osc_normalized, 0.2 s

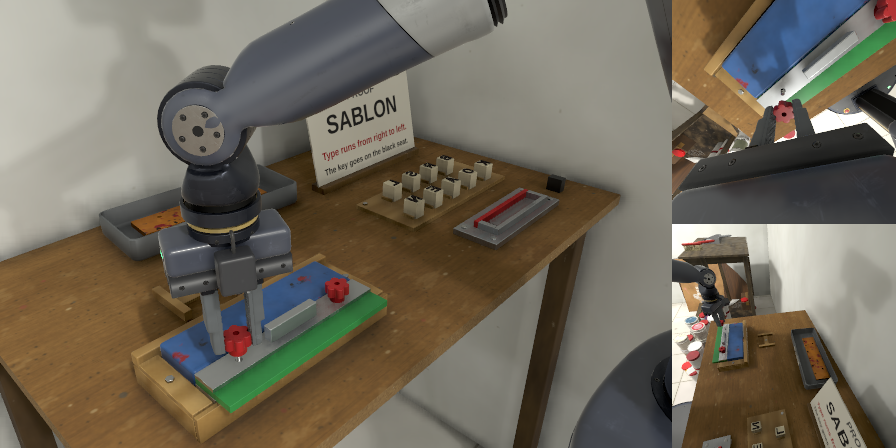R 436 334 95, 0 0 -100, -36 -93 0, 26. Base. Camera 44 571 455, 64 -61 -47, -69 -72 -1

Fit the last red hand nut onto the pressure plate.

[0.062, -0.035, -0.011, 0.000, 0.000, 0.000, 0.67, 0.000, 0.000, 0.000]
